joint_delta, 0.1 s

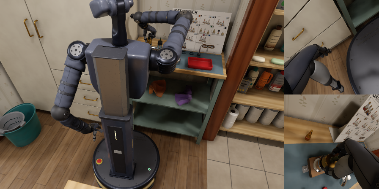R joints 109 17 -106 94 75 -96 118, 571 -78 974, 0 0 -100, 72 -70 0, 21, tips 16 23 124, 15 73 125, 6 44 71, -10 40 62, -21 39 57. L joints -46 13 -13 74 52 14 -36, 68 242 408, 0 0 -100, -100 0 0, 96, tips 15 12 123, 21 -106 124, 4 -106 125, -13 -107 122, -28 -104 102. Torso joints 626. Base. Camera -770 -229 1673, 72 10 -68, 16 -99 1

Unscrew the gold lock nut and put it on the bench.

R508568498576443619335485t501513497i502487497m500500498r500500498l501501498 L500500500500500499500500 B500500500
